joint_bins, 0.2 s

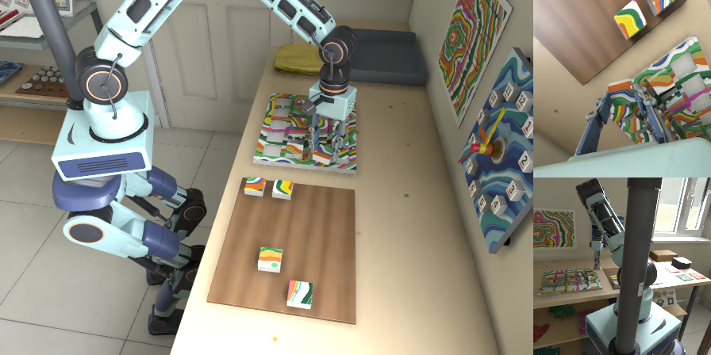R joints -13 43 -42 91 33 59 -87, 552 -145 84, 1 0 -100, -74 67 -1, 47. Torso joints 298. Camera 270 -843 712, 13 70 -70, 98 -18 -1

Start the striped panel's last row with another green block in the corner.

96 124 118 143 133 124 186 72 128
